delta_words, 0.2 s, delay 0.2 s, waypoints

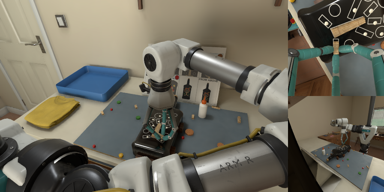R 31 465 436, 0 100 0, 97 0 25, 10, tips 0 -12 199, 11 6 199, -9 5 199. Camera 576, -4 55 83, 100 7 0

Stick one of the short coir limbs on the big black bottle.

R down 19 cw 1 close 10t500504499i495494498m501499500
